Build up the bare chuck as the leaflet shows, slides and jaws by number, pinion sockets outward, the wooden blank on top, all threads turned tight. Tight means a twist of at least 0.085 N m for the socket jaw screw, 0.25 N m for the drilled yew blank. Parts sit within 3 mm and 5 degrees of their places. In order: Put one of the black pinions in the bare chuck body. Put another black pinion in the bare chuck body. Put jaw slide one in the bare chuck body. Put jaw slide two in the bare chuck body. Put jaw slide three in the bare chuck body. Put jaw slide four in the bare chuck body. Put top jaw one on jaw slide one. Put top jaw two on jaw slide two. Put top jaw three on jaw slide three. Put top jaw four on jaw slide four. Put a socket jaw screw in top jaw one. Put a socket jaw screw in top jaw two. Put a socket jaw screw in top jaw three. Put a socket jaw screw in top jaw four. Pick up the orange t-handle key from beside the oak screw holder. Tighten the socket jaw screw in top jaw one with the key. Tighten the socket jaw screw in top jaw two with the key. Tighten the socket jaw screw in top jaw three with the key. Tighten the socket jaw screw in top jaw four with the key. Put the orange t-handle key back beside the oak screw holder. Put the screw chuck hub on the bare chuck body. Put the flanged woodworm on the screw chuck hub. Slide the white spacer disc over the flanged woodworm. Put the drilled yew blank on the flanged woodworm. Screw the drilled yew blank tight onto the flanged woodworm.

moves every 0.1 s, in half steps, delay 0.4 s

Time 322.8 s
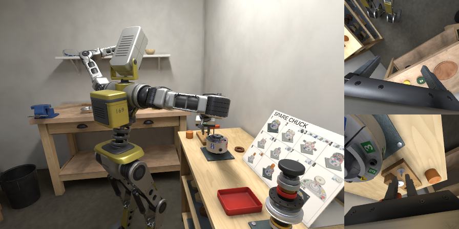C516 R549608501511591539403501525020e542541409 L420527591500600500422500562110e357489561

R505530512
R504530514
R504524511
R500514506
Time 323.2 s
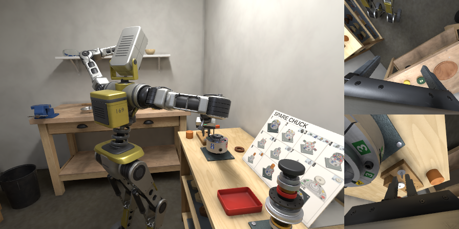C516 R550612503511591539404500527020e544543412 L420527591500600500422500562110e357489561

R500504500
hold
hold
R500500500500500500480
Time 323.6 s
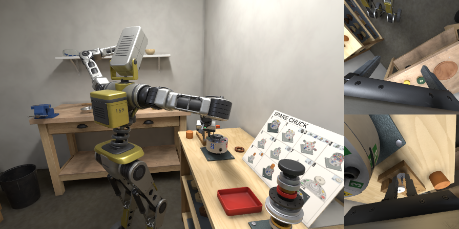C516 R551617505511591539404500527020e545545415 L420527591500600500422500562110e357489561

hold
hold
hold
R498488499
R498468496
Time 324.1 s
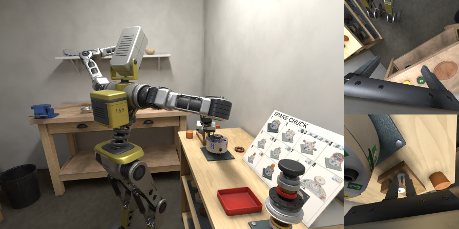C516 R551617505511591539404500527003e545545415 L420527591500600500422500562110e357489561

R495442488500496500500
R488418474500492500500
R486404461500484500500
R491404452500476500500
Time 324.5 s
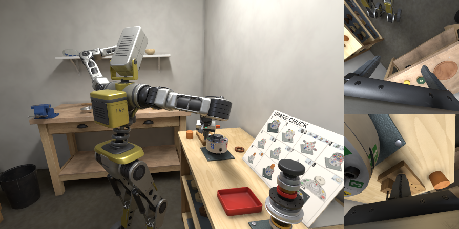C516 R551615505511591539404500527003e545545415 L420527591500600500422500562110e357489561

R504418443500464500500
R523444430500450500500
R537466421502438501500e454492458
R545486417502432501500e470498474
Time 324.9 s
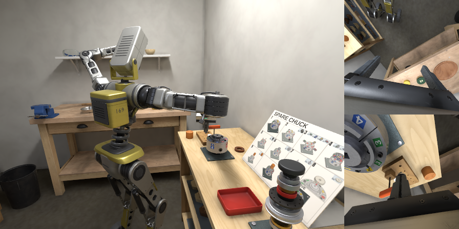C516 R549598499508591540402500519003e540539407 L420527591500600500422500562110e357489561

R545502423502432501500e489502491
R534522445500450500500
R519532472500472497500
R506524490500488497500
